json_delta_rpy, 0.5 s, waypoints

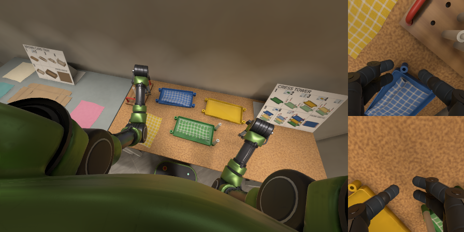R 438 -371 123, 1 0 -100, -82 57 0, 20, tips 0 -19 145, 12 18 146, -12 18 146. L 612 340 148, -7 -4 -100, 85 52 -9, 37, tips 0 27 145, 12 -26 146, -12 -27 147. Base. Camera 96 14 846, 45 10 -89, 22 -97 0

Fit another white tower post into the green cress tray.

{"right": {"position": {"x": -0.1, "y": 0.2, "z": 0.1}, "thumb": {"thumb_x": 0.0, "thumb_y": -0.1, "thumb_z": 0.0}, "index": {"index_x": 0.0, "index_y": -0.4, "index_z": -0.1}, "middle": {"middle_x": 0.0, "middle_y": 0.1, "middle_z": 0.0}}, "left": {"position": {"x": 42.3, "y": 97.0, "z": -15.8}, "rotation": {"roll": 0.0, "pitch": -0.2, "yaw": 12.0}, "grip": 0.30, "thumb": {"thumb_x": 0.0, "thumb_y": 0.6, "thumb_z": -0.1}, "index": {"index_x": 0.0, "index_y": -0.4, "index_z": 0.0}, "middle": {"middle_x": 0.0, "middle_y": -0.1, "middle_z": -0.1}}, "base": {"forward": 0.0, "left": 0.2, "turn_left": 0.0}}
